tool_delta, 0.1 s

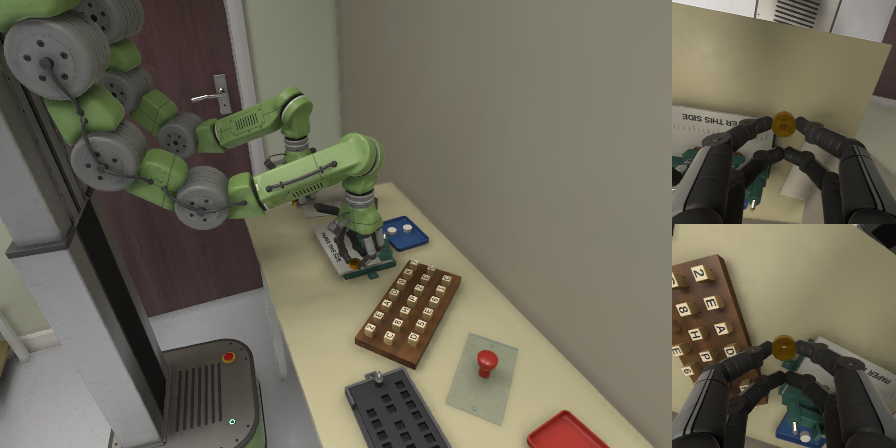R 30 616 760, 0 100 0, -75 0 66, 20, tips 18 -18 146, 18 19 147, -18 7 143, -18 -5 143. L -115 601 1005, 0 100 0, -47 0 89, 22, tips 19 18 147, 18 -20 147, -18 -6 143, -18 7 143. Base. Camera 1514, -2 57 82, 100 4 0

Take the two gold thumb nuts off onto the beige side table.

R521499536500501500486t500512495i500481493m500495498r500505498 L526506534500500542485t500488495i498519493m500505498r500495498 B500500500
